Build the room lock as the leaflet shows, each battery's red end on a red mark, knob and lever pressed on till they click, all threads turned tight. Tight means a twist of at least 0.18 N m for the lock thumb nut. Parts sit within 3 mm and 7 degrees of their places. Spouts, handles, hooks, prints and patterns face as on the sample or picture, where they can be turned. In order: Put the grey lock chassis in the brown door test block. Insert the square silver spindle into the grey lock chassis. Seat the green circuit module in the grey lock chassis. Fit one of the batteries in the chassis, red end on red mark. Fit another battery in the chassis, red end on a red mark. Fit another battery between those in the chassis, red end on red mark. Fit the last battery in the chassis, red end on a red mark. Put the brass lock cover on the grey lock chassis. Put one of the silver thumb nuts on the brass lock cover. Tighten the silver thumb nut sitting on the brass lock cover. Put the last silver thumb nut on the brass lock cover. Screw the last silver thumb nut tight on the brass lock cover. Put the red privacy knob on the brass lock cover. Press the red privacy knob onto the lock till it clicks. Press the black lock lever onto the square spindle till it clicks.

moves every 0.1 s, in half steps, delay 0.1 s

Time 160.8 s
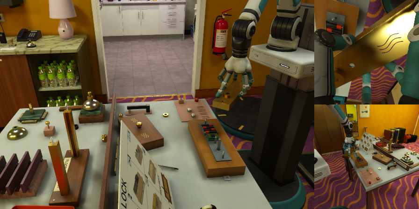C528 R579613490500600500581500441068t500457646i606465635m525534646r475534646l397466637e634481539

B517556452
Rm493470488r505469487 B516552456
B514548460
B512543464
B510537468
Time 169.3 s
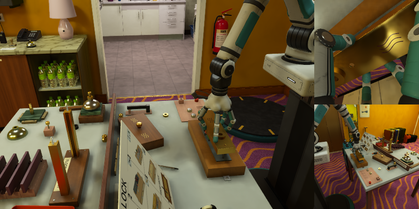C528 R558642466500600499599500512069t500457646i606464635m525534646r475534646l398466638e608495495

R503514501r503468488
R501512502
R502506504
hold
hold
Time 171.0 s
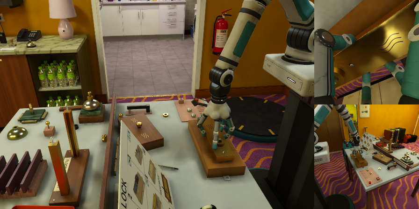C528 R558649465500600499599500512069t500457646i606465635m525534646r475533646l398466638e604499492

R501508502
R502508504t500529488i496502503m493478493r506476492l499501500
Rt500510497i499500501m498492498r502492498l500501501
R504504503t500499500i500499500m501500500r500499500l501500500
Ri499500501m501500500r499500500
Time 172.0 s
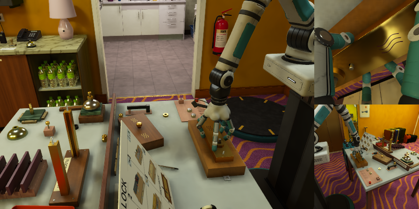C528 R558651466500600499599501512074t500454646i607464635m526536646r474536647l396465637e603500492

Rt500497500m503504500r497505500l493499494
R504500503i505499496m500501500r500502500l492499494
R503486501i505500496l492498493
R501466502i505499495l496499496
R504450503i502499498l499499499
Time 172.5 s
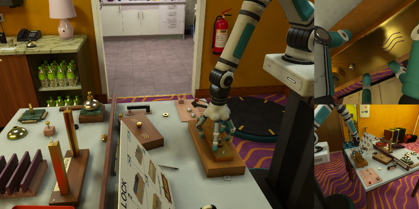C528 R558650465500600499599500512087t500449646i611464631m530542646r470542647l388464630e604500492

R504442503
R504448503
R501462502
R501480502
R501492502
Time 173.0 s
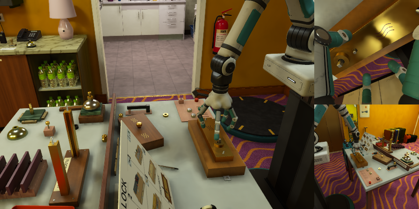C528 R558637465500600499599500512087t500449646i613463629m530541646r470542647l387463629e611492496

hold
hold
Rt500498501i499501501m501502501r499501501l502501501
Rt500489503i492503507m507509503r493509503l508503507
Rt500476503i483506513m514520503r486520503l516506512
Rt500471500i477507514m519526499r481526499l522507514
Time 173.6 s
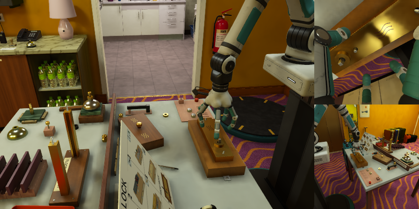C528 R558637465500600499599500512102t500441649i608465633m535547649r465548649l392465633e611492496

Rt500476498i480506511m516522497r484521497l520506511
Rt500485497r491512497
hold
hold
hold
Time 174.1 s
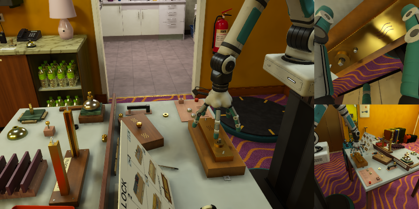C528 R558637465500600499599500512158t500411647i586472646m553573647r447572647l414472646e611492496

R498490514500502500500t500508500i496501500m498497500r502498499l504502500
R497482526500506500500t500512500i493502500m496494500r504495500l507503500
R495484536501510502500t500511500i491503500m494492500r505493500l509503500
R494490543501510502500t500508500i491503500m494492500r506492500l509503500
R493496545500510500500t500505500i491503500m494492500r506491500l510503500
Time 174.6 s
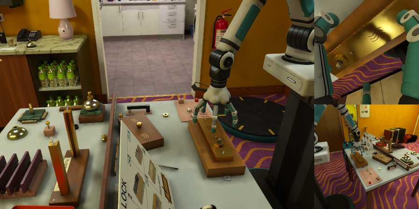C528 R557634472500600500600500506141t500424647i575475647m546564647r453564647l425476647e612490500

R490498544500512500500t500504500i490503500m494492500r506492500l510503500
R490500544500512500500t500504500i490504500m494491500r506492500l510503500
R492500544500510500500t500505500i490504500m494491500r506491500l511503500
R494502545500510500500t500506500i490504500m494491500r506491500l511503500
R494504545500510500500t500507500i489503500m493491500r506491500l511504500
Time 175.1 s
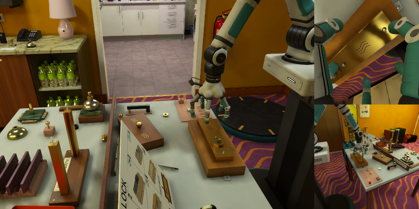C528 R554634483500600499600500497117t500431647i562480647m538552647r462552647l439480647e611490504

R493504545500510500500t500508500i489503500m493491500r506491500l511504500
R492504544500512500500t500508500i489503500m493491500r507491500l511504500
R492504544500512500500t500509500i489504500m493491500r507491500l511504500
R492506544501510502500t500508500i489504500m493491500r507491500l511503500
R492506544501510502500t500509500i489504500m493491500r507491500l511503500
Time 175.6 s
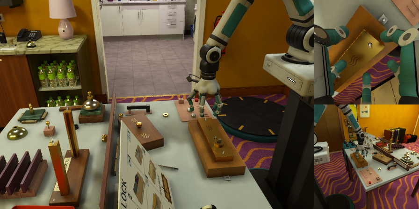C528 R552636494500600499599500486086t500444647i545485647m528539647r472539647l455486647e609490509

R492506544502512499500t500510500i489504500m493491500r507491500l511503500
R492506544502510499500t500511500i489503500m493491500r507491500l511504500
R492508544500510500500t500511500i489503500m493490500r507490500l511504500
R494510543500510500500t500511499i489503499m493490499r507490499l510504499
R494510543500510500500t500510499i494502499m496494499r504494499l505502499
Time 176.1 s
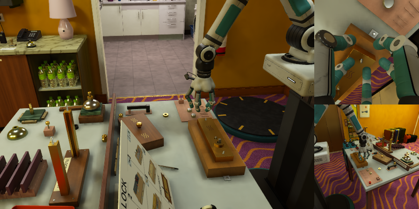C528 R549638506500600499597500477052t500460647i529490647m518525647r482525647l472491647e606491514

R494510543501510502500t500510500i495502500m497496500r503496500l504501500
R494510543501512502500t500511500m499498500
R494512543500512500500t500503498i493502497m496494497r504494497l507502497
R491514542500510500500t500513494i480507489m488483489r513482489l520507490
R492516539500508500500t500502500i501500500m501501500r500501500l499500500
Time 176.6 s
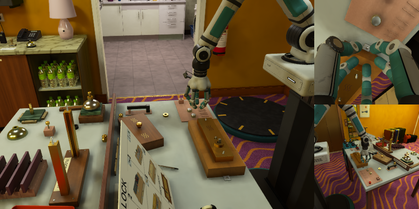C528 R547642517500600499594500467030t500473645i520494645m512517645r488517645l480493645e603493519

R494518538500508500500t500503500i497501499m498497499r502497499l503501499
R496522533500508500500t500509496i490503494m494491494r506491494l510503494
R498522523501506502500t500498502i507498503m504506503r496506503l494498503
R499514512
hold
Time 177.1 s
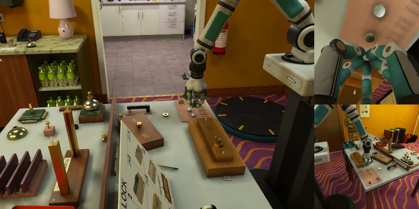C528 R545648525500600500592500461018t500480644i515495643m509513643r491513643l485495643e598497524

Rt500498501
hold
hold
hold
R503510505l499500500
R502524510
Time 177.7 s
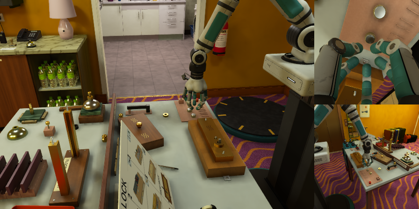C528 R545649525499600500592500461032t500476647i523493646m514519646r486519647l478493646e597498524

R501534517
R500536520
R502532514
R502528508500500500500
R502522504
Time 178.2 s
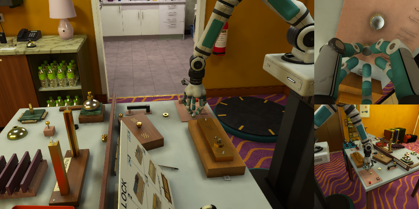C528 R545657528500600500592500461032t500476647i523493646m514519646r486519647l477493646e592503526

R503520501
R502518499
R503516501
R501508502
hold
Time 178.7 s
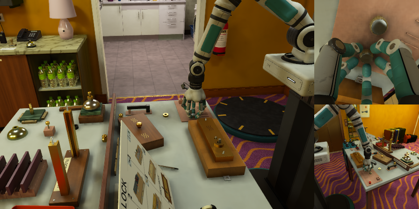C528 R545663529500600500592500461032t500476647i523493646m514519646r486519647l477493646e589508526

hold
Rt500502500i499500500m499499500r501498500l501500500
Rt500505500i496501500m498496500r503496500l504501500
Rt500505500r503496500
Rt500505500i495501500m497496500r503496500l504501500
Rt500505500i495501500m497496500r503495500l504501500
